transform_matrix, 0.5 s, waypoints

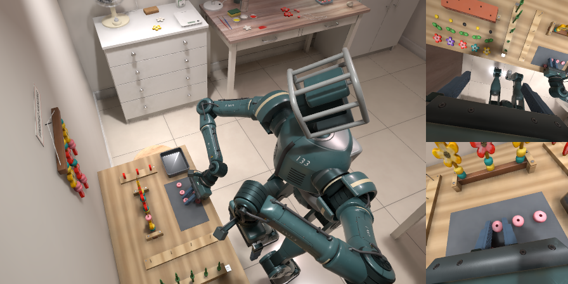R 470 -160 18, 71 -1 -70, -2 -100 -1, 22. L 416 206 369, 0 0 -100, 0 -100 0, 110. Base. Camera 633 484 1165, -27 -59 -76, -91 40 0
right matrix: 0.704 -0.021 0.710 0.470 -0.019 -1.000 -0.011 -0.160 0.710 -0.005 -0.704 0.018; gripper: 0.022
left matrix: 1.000 0.002 -0.001 0.416 0.002 -1.000 0.002 0.206 -0.001 -0.002 -1.000 0.369; gripper: 0.110
base: 0.000 0.000 0.000

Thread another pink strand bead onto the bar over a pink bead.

right matrix: 0.707 -0.020 0.707 0.482 -0.019 -1.000 -0.009 -0.155 0.707 -0.007 -0.707 0.055; gripper: 0.016
left matrix: 1.000 0.002 -0.002 0.416 0.002 -1.000 0.001 0.206 -0.002 -0.001 -1.000 0.368
